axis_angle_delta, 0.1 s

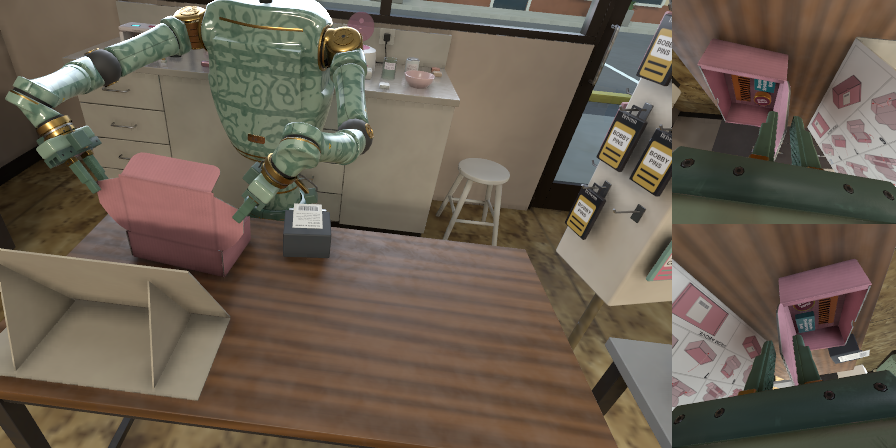R 637 -144 190, 4 57 -82, -100 -2 -6, 22. L 616 195 191, 10 -57 -81, 99 8 7, 17. Base. Camera 1264 559 686, -80 -20 -57, -29 95 8

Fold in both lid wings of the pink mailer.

right position: 0.0 0.0 0.0; rotation: -0.01 0.85 -0.53 0.1; gripper: 2.1
left position: 0.0 -0.1 -0.1; rotation: 0.11 -0.60 -0.80 0.1; gripper: 1.4
base: 0.0 0.0 0.0
